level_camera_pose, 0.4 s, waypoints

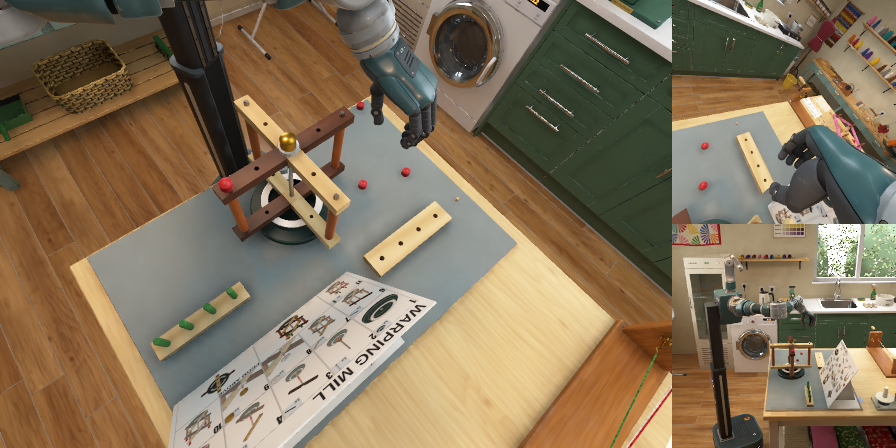R 126 389 356, -1 100 0, 94 1 -34, 33, tips 15 23 124, 21 71 125, 4 71 125, -12 72 122, -28 74 109. Base. Camera 726, 8 91 41, 100 -9 0
R531597339499600500594501466033t500500500i500500500m500500500r500500500l500500500 B500500500

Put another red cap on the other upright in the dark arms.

R531611343500600500598500520033i500499500l499500500
